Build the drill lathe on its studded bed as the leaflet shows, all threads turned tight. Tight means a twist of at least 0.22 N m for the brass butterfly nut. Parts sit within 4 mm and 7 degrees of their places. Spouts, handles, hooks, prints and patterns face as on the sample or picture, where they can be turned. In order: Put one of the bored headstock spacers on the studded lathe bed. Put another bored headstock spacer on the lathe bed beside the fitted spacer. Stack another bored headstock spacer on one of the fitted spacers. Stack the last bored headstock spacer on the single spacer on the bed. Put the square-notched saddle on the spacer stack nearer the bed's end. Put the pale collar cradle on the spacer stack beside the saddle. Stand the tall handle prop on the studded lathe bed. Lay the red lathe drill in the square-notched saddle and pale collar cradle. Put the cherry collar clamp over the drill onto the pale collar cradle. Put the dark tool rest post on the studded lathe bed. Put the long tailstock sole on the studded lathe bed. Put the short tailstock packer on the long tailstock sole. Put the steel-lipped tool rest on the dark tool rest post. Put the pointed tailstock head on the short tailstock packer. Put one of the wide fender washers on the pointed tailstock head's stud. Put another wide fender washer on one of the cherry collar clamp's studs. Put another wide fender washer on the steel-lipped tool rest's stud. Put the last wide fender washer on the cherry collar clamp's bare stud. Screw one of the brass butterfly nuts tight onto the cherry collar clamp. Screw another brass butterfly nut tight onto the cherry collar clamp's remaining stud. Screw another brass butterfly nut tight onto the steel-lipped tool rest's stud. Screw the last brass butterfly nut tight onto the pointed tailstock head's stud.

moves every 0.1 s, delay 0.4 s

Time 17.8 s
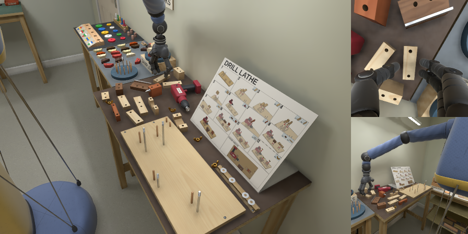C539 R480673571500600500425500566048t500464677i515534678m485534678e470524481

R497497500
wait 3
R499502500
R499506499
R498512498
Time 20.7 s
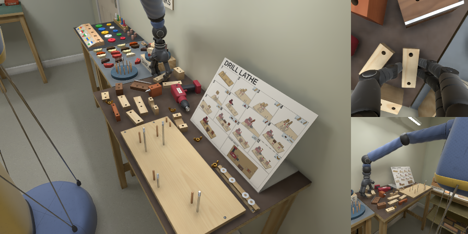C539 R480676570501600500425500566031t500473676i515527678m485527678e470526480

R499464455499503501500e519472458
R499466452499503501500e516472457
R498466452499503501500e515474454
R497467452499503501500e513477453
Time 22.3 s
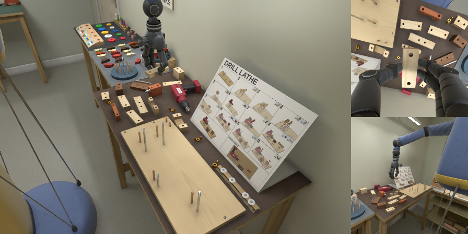C539 R479631495501600501438500578031t500473676i515527678m485527678e487489402

R498499444499504500500e487504444
R498499444499504500500e484503444
R497499444499504500500e481505443
R497499444499503500500e477509439
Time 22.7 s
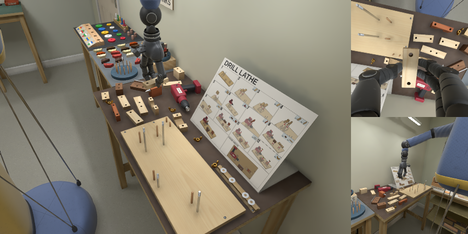C539 R479631471500600501443500582031t500473676i515527678m485527678e483490378

R498499446500503500500e474513440
R498505450500504500500e474524444
R499509458e475532449
R498514469499502500500e481534464
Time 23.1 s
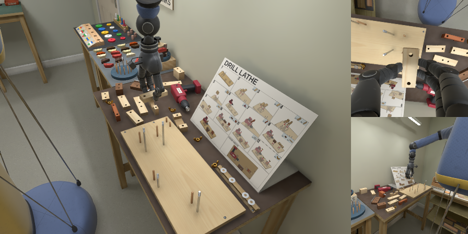C539 R479631447500600500447500585031t500473676i515527678m485527678e475492353

R499515480e488526479
R499514492499501500500e495520491
R499512498t500520493i500482494m500482494e498515496
R498509500e499510498
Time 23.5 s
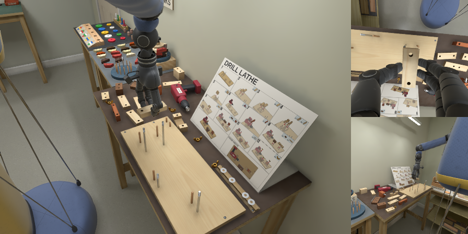C539 R479635429500600501451499587031t500473676i515527678m485527678e465503333

R498504500500500499500e499502498
Re499500498
R498499501
hold
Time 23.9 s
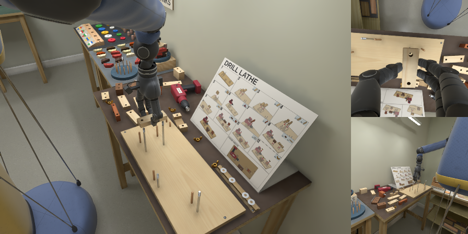C539 R479641426500600500452500587032t500473676i515527678m485527678e464509331

R499499501
hold
hold
R499500500501500500500
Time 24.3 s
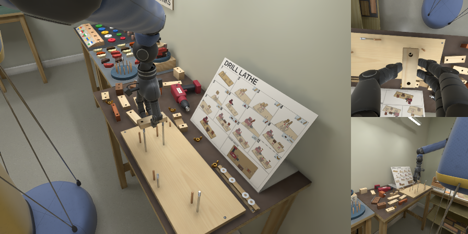C539 R479642426500600500452500587032t500473676i515527678m485527678e465509331

R499501500
R500502500502500501500
R500503501e495510492
R500505500501501501500e496513494
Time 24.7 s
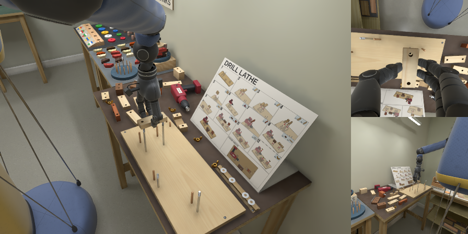C539 R479642426500600500451500587032t500473676i515527678m485527678e464509331

R499507500e498511496
R499509501
R498513501
R498518500
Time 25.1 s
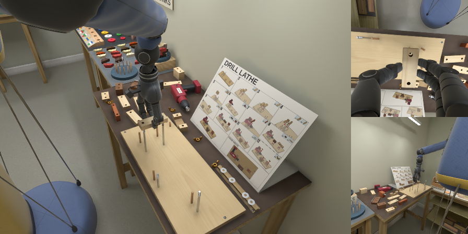C539 R479645426499600502452497588032t500473676i515527678m485527678e463512329

R499522500
R498526500
R498527501
R499527500
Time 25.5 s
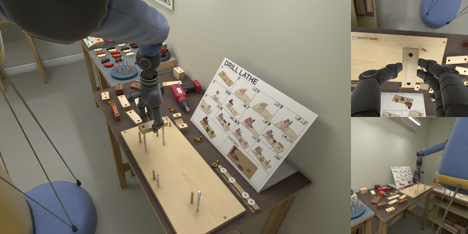C539 R479650426499600502452497588032t500473676i515527678m485527678e464515330

R499526501e504510506
R498526501e505509508
R498525500e504510507
R498522500e503509505
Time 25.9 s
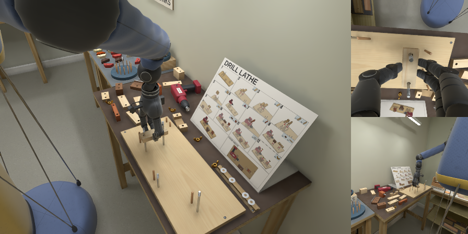C539 R479662426498600502452498588032t500473676i515527678m485527678e466519334

R499517501
R498511501
R499505500
hold
